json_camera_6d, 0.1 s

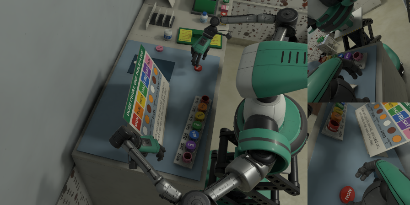R 250 -224 1563, -1 61 79, -68 58 -46, 55, tips 15 12 124, 24 81 125, 6 82 125, -10 40 66, -22 39 60. L -12 226 1149, -1 61 79, -96 22 -18, 50, tips 15 -14 124, 24 -79 125, 6 -79 125, -10 -40 66, -22 -39 59. Base. Camera 1172, 2 -61 -79
{"right": {"position": [0.250, -0.224, 1.563], "rotation": [0.736, 0.541, -0.406, -0.676, 0.576, -0.460], "gripper": 0.055, "thumb": [0.015, 0.012, 0.124], "index": [0.024, 0.081, 0.125], "middle": [0.006, 0.082, 0.125], "ring": [-0.010, 0.040, 0.066], "little": [-0.022, 0.039, 0.060]}, "left": {"position": [-0.012, 0.226, 1.149], "rotation": [0.283, 0.761, -0.583, -0.959, 0.216, -0.184], "gripper": 0.050, "thumb": [0.015, -0.014, 0.124], "index": [0.024, -0.079, 0.125], "middle": [0.006, -0.079, 0.125], "ring": [-0.010, -0.040, 0.066], "little": [-0.022, -0.039, 0.059]}, "base": [0.000, 0.000, 0.000]}

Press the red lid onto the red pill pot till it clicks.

{"right": {"position": [0.251, -0.225, 1.569], "rotation": [0.733, 0.544, -0.408, -0.680, 0.577, -0.452], "gripper": 0.055, "thumb": [0.015, 0.012, 0.124], "index": [0.024, 0.081, 0.125], "middle": [0.006, 0.082, 0.125], "ring": [-0.010, 0.040, 0.066], "little": [-0.021, 0.039, 0.059]}, "left": {"position": [-0.012, 0.226, 1.149], "rotation": [0.283, 0.761, -0.583, -0.959, 0.216, -0.184], "gripper": 0.050, "thumb": [0.015, -0.014, 0.124], "index": [0.024, -0.079, 0.125], "middle": [0.006, -0.079, 0.125], "ring": [-0.010, -0.040, 0.066], "little": [-0.021, -0.039, 0.059]}, "base": [0.000, 0.000, 0.000]}
